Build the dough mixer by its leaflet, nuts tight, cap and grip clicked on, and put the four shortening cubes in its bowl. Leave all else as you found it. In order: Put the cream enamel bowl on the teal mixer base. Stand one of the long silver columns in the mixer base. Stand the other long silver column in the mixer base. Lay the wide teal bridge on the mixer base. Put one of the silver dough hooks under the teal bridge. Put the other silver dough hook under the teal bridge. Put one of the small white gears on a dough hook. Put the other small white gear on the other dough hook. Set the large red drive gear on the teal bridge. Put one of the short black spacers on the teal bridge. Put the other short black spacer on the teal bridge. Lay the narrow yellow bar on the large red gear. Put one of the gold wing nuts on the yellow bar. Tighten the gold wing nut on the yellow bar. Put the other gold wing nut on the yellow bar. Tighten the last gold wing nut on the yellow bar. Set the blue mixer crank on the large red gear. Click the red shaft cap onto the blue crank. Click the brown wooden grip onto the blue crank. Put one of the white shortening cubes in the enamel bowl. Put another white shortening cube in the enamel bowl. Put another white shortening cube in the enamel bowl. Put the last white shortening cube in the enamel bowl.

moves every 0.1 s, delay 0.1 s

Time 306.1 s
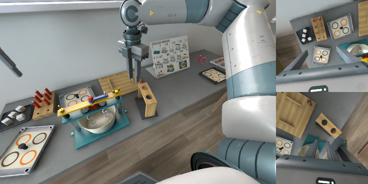C544 R501577355500600500574499433034e586510350 L357563337500600500593500537128e357513254 E478544

R514530558501498500509e504526509
R515532561501498500500e502524508
R515532562501498500500
R515532562
R515533562501498501500
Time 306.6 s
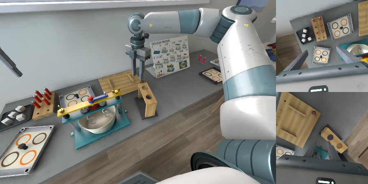C544 R506589379500600499576499435043e587520353 L357563337500600500593500537128e357513254 E478544

R514534562
R514535561502498500500
R513539557502498500500
R512543552501498500500
R509546539501498500500e480527509
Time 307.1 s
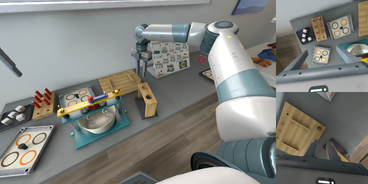C544 R512605404500600499578499437043e582532357 L357563337500600500593500537128e357513253 E478544

R506544526
R503535513
R501525505
R500513500
hold
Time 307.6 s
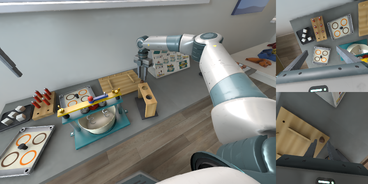C544 R514621413500600499578499438043e579539359 L357563337500600500593500537128e357513253 E478544

R500501499
hold
hold
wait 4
R500504499
R500509498
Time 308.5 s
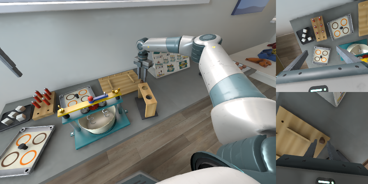C544 R514622413500600500578500438043e579540359 L357563337500600500593500537128e357513253 E478544

R501517498
R501521498
R501519499
R501514499
R501507499
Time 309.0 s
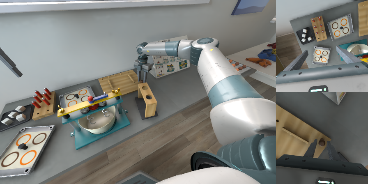C544 R514629413500600500578500438043e578543359 L357563337500600500593500537128e357513253 E478544

hold
hold
hold
R500499499501500500473
hold
hold
